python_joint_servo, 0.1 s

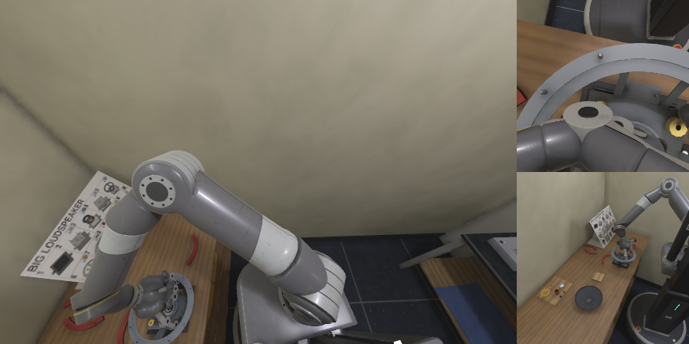R joints -49 52 41 106 -62 76 -88, 159 414 73, 5 -39 -92, -100 0 -5, 37, tips 0 29 122, 30 -53 60, 0 89 177, -30 -54 58. Torso joints 818. Base. Camera 17 141 865, 64 -13 -75, -20 -98 0
arm.servo_j([-0.854, 0.900, 0.710, 1.849, -1.078, 1.326, -1.543])
arm.gripper.move(0.037)
arm.move_thumb(0.000, 0.029, 0.122)
arm.move_index(0.030, -0.053, 0.060)
arm.move_middle(0.000, 0.089, 0.177)
arm.move_ring(-0.030, -0.054, 0.058)
torso.move(0.818)
base.move(0.000, 0.000, 0.000)

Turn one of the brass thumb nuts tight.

arm.servo_j([-0.878, 0.923, 0.701, 1.800, -1.083, 1.347, -1.559])
arm.gripper.move(0.024)
arm.move_thumb(0.000, 0.030, 0.123)
arm.move_index(0.030, -0.052, 0.060)
arm.move_middle(0.000, 0.085, 0.179)
